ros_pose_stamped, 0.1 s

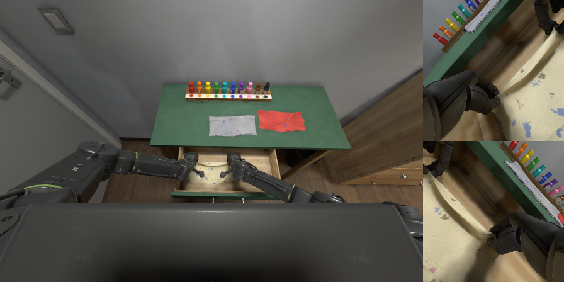R 397 -99 707, 0 0 -100, 99 13 0, 0, tips 14 38 102, 20 48 105, 5 45 104, -9 36 47, -18 35 43. L 399 89 708, 0 0 -100, -99 16 0, 0, tips 15 -36 102, 20 -48 105, 5 -47 104, -8 -36 47, -18 -35 43. Base. Head 0 62. Camera 117 0 1493, 47 0 -88, 0 -100 0
right_pose: {position: {x: 0.3971, y: -0.0989, z: 0.7073}, orientation: {x: 0.658, y: 0.753, z: 0.000, w: 0.000}}
right_gripper: {position: 0.0000}
right_thumb: {thumb_x: 0.0144, thumb_y: 0.0375, thumb_z: 0.1022}
right_index: {index_x: 0.0196, index_y: 0.0478, index_z: 0.1054}
right_middle: {middle_x: 0.0046, middle_y: 0.0449, middle_z: 0.1041}
right_ring: {ring_x: -0.0088, ring_y: 0.0360, ring_z: 0.0468}
right_little: {little_x: -0.0184, little_y: 0.0352, little_z: 0.0427}
left_pose: {position: {x: 0.3993, y: 0.0895, z: 0.7077}, orientation: {x: 0.648, y: -0.762, z: 0.000, w: 0.001}}
left_gripper: {position: 0.0000}
left_thumb: {thumb_x: 0.0145, thumb_y: -0.0362, thumb_z: 0.1021}
left_index: {index_x: 0.0202, index_y: -0.0481, index_z: 0.1047}
left_middle: {middle_x: 0.0048, middle_y: -0.0473, middle_z: 0.1038}
left_ring: {ring_x: -0.0081, ring_y: -0.0356, ring_z: 0.0469}
left_little: {little_x: -0.0183, little_y: -0.0349, little_z: 0.0427}
base: {forward: 0.0000, left: 0.0000, turn_left: 0.000}
head: {pan: 0.002, tilt: 1.082}

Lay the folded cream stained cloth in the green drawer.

right_pose: {position: {x: 0.4012, y: -0.0988, z: 0.7039}, orientation: {x: 0.659, y: 0.753, z: 0.000, w: 0.001}}
right_thumb: {thumb_x: 0.0147, thumb_y: 0.0478, thumb_z: 0.0979}
right_index: {index_x: 0.0180, index_y: 0.0392, index_z: 0.1022}
right_middle: {middle_x: 0.0044, middle_y: 0.0389, middle_z: 0.1010}
right_ring: {ring_x: -0.0085, ring_y: 0.0358, ring_z: 0.0469}
right_little: {little_x: -0.0179, little_y: 0.0344, little_z: 0.0435}
left_pose: {position: {x: 0.4043, y: 0.0893, z: 0.7043}, orientation: {x: 0.647, y: -0.762, z: 0.001, w: 0.002}}
left_thumb: {thumb_x: 0.0149, thumb_y: -0.0461, thumb_z: 0.0979}
left_index: {index_x: 0.0185, index_y: -0.0409, index_z: 0.1019}
left_middle: {middle_x: 0.0045, middle_y: -0.0421, middle_z: 0.1013}
left_ring: {ring_x: -0.0082, ring_y: -0.0350, ring_z: 0.0474}
left_little: {little_x: -0.0177, little_y: -0.0341, little_z: 0.0433}
head: {pan: 0.001, tilt: 1.082}
